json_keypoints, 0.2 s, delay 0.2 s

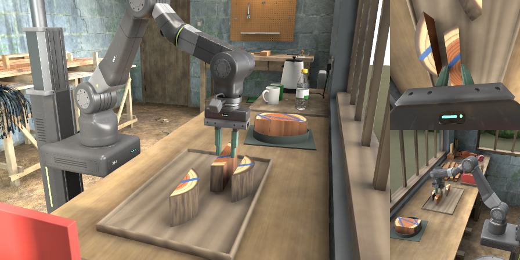R 636 -210 88, -1 0 -100, -100 -2 1, 29. Base. Camera 861 -1008 402, -35 89 -29, 93 37 0
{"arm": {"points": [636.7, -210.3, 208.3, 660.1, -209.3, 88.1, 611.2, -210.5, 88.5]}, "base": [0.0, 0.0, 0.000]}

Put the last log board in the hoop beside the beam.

{"arm": {"points": [636.4, -204.2, 276.3, 646.7, -204.2, 156.3, 626.7, -204.3, 156.3]}}
